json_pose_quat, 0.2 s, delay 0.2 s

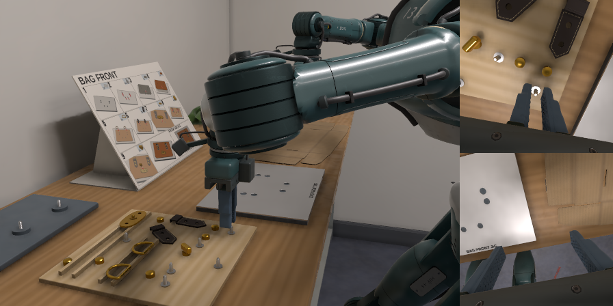R 331 -270 166, 0 0 -100, 0 -100 0, 92. L 404 150 38, 0 1 -100, 0 -100 -1, 16. Base. Camera 186 831 371, 29 -92 -28, -95 -30 -1
{"right": {"position": [0.331, -0.270, 0.166], "rotation": [0.002, -1.000, 0.000, -0.001], "gripper": 0.092}, "left": {"position": [0.404, 0.150, 0.038], "rotation": [0.005, -1.000, 0.001, -0.002], "gripper": 0.016}, "base": [0.000, 0.000, 0.000]}

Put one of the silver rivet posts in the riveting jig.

{"left": {"position": [0.403, 0.151, 0.024]}}
